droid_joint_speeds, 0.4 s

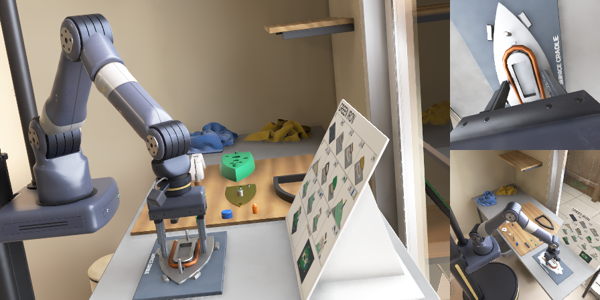R joints 48 54 70 0 57 41, 420 -401 829, 0 1 -100, -100 0 0, 68. Torso joints 467. Base. Camera 591 -1496 1269, -6 97 -22, 99 3 -12

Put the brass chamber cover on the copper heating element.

[-0.19, -0.26, 0.21, 0.00, 0.05, 0.19, 0.72, 0.000, 0.000, 0.000, 0.000]
